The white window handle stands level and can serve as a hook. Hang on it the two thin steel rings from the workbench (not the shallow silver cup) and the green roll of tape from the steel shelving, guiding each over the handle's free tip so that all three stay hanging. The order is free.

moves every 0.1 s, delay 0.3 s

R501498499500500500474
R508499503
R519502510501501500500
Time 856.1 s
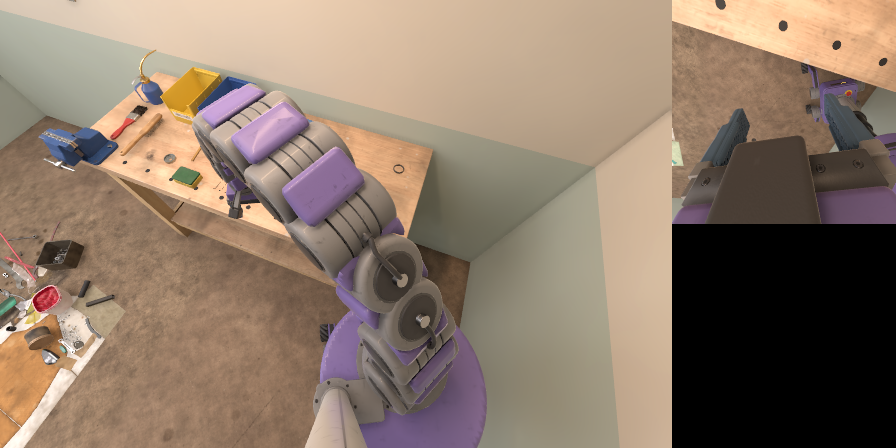C562 R444671355500600499600500509094e470563325 E494562

R530504518501502500500
R539506523501503500500
R544507525502503500500
R544507526502502500500
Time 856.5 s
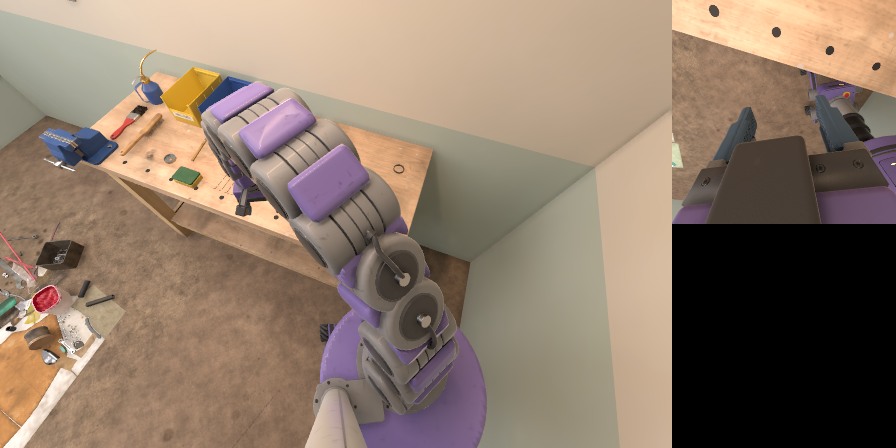C562 R451672360500600500600500508068e475563329 E494562

R544506527502502500500
R543507527502503500500
R544507526502503500500
R544506526502503499500
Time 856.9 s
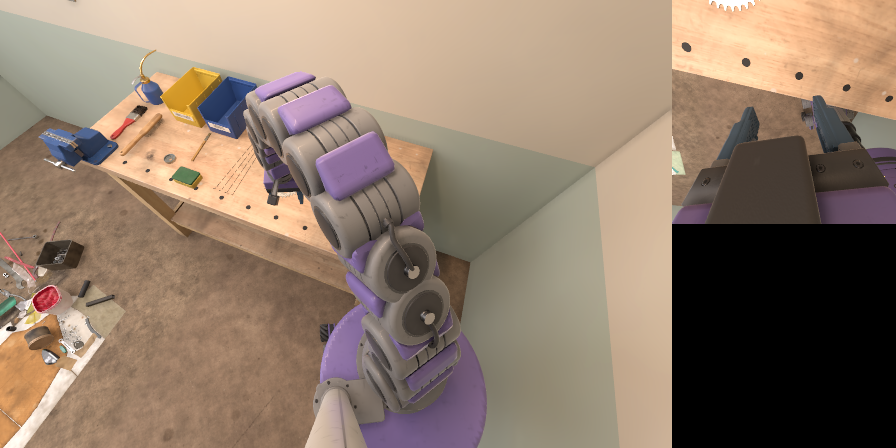C562 R470676371500600502600500504068e488565338 E494562

R544506526502503499500
R544507526502502499500
R544508525502502500500
R544508526502503500500
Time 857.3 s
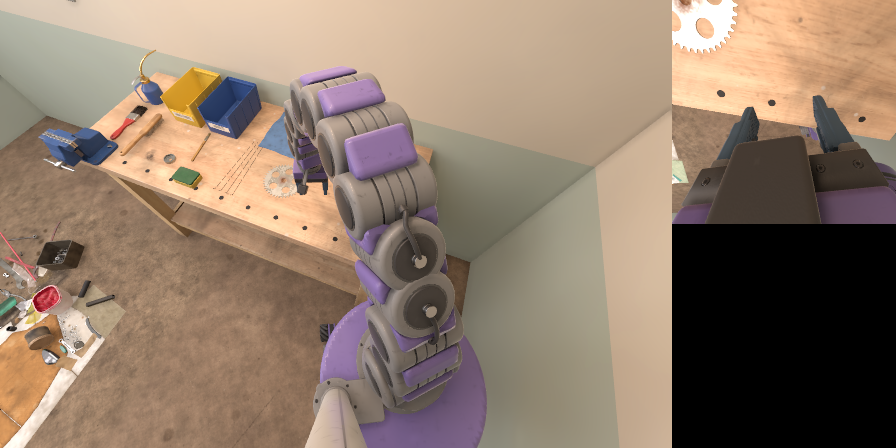C562 R488680383500600504600500499068e501568347 E494562

R544507526502503500500
R544507525502503499500
R544507525502502499500
R543507526502502500500
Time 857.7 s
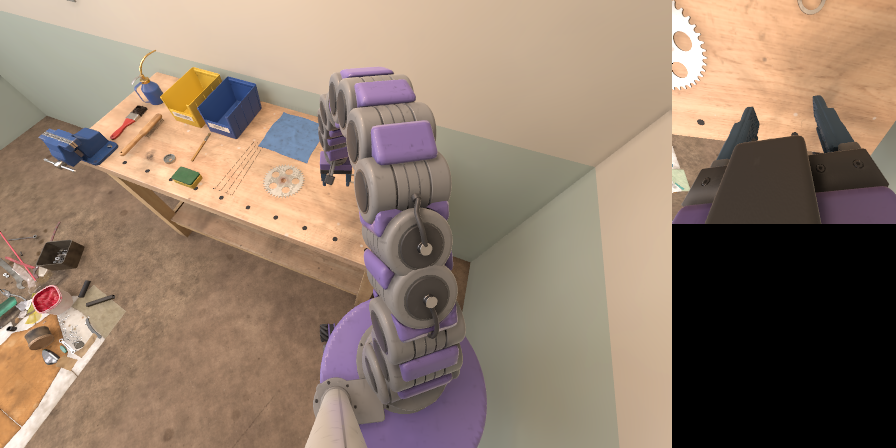C562 R507684394500600506600500496068e516573354 E494562

R544508526502503500500
R544508526503503499500
R543507527503503499500
R543508525502503500500
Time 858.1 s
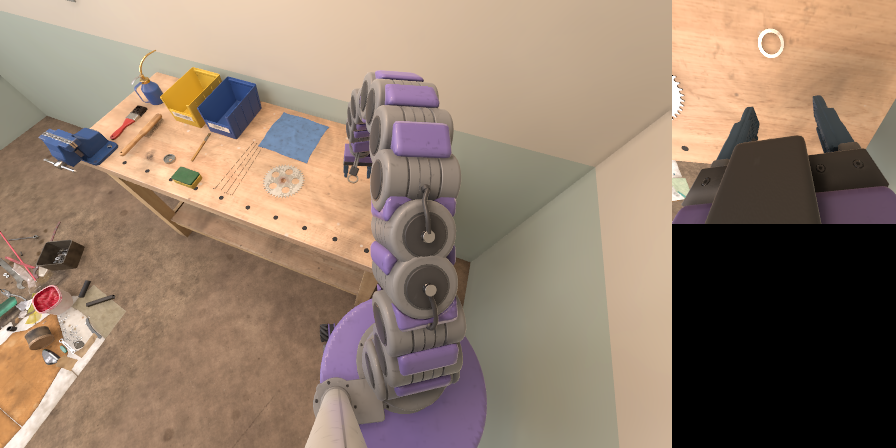C562 R523687404500600508600500492068e526577360 E494562

R543507526502502500500
R543507525502502499500
R542508527503503499500
R542507527503503500500
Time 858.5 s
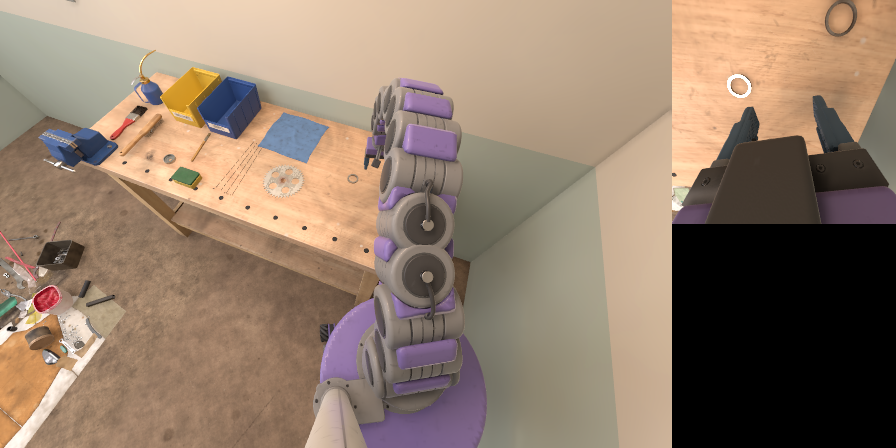C562 R544691417501599510599501488068e541587367 E494562

R537507522502502500500
R527504518502501499500
R515503509502501499500
R505499504
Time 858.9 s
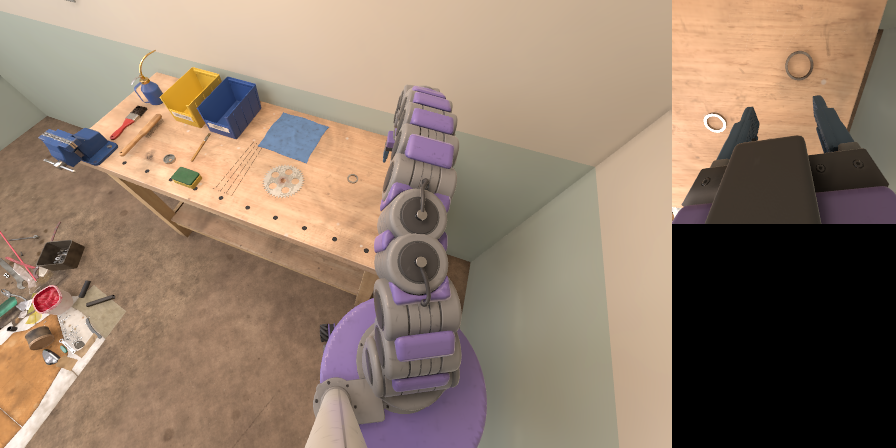C562 R562695428501599512599501484068e550598372 E494562

hold
hold
hold
hold
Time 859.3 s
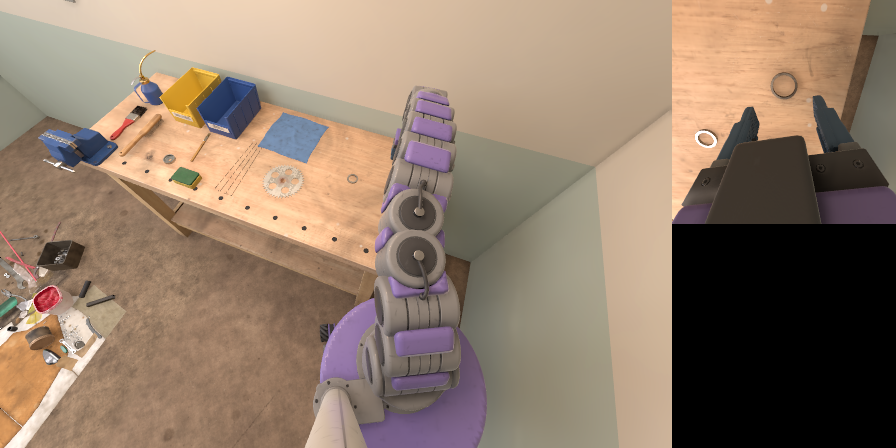C562 R566696431502599514599500483068e552601373 E494562

hold
R499497499
hold
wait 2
R500508500
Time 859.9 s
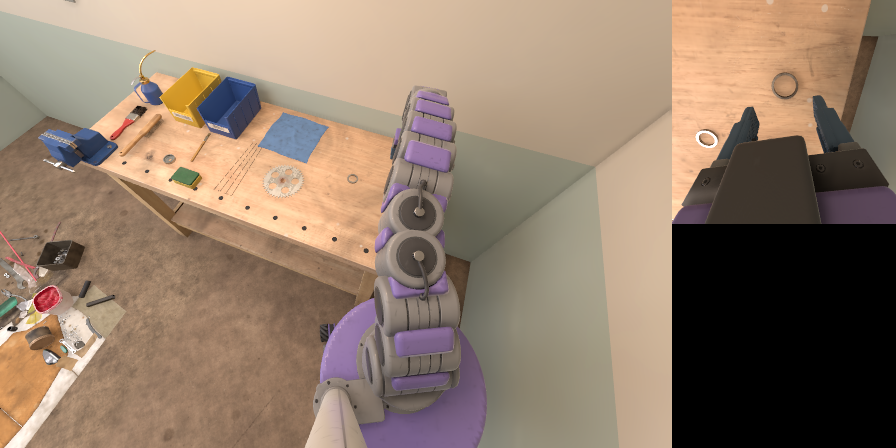C562 R566696431502599514599500483068e552601373 E494562

R501519502
R501530503
R500535503
R500530502500500500500
R500521501
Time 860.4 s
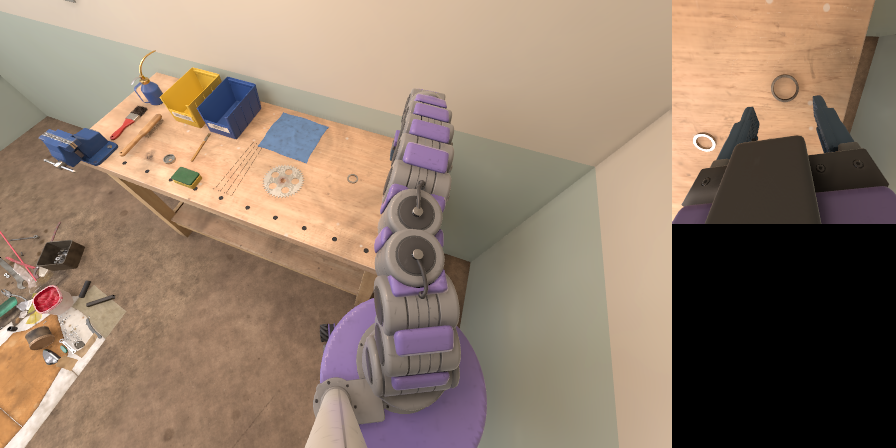C562 R566701432502599514599500483068e552608374 E494562

R499509500
R499502498
hold
hold
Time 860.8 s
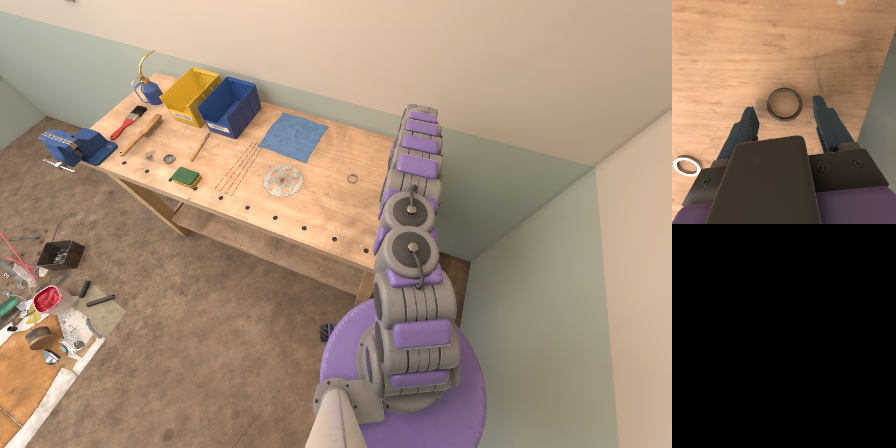C562 R567713433502599513599500483068e551618376 E494562

hold
R499500499
hold
R500501499
R500501499
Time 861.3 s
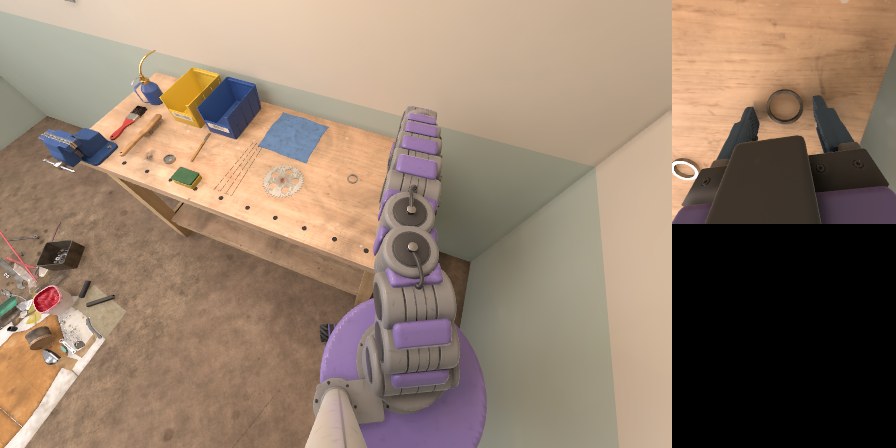C562 R567714433502599514599500483068e551618376 E494562

R500501499
R500501499
R500501499
R499501499
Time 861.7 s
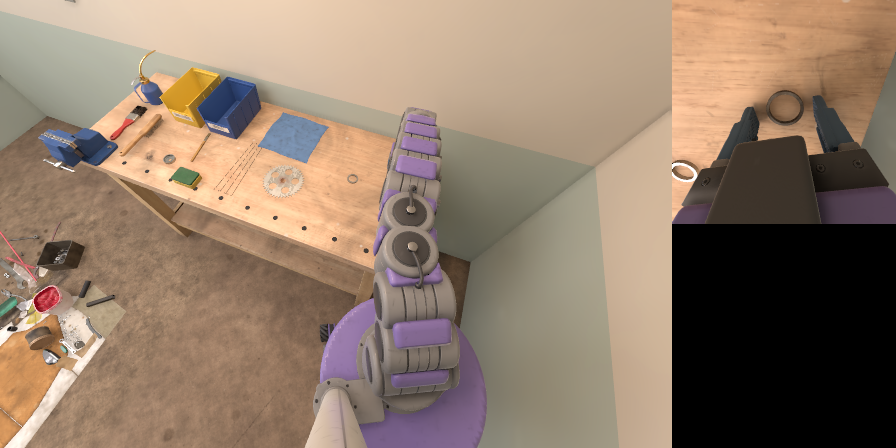C562 R566715433502599514599500483068e551619376 E494562

R499501498
R500498499
hold
hold
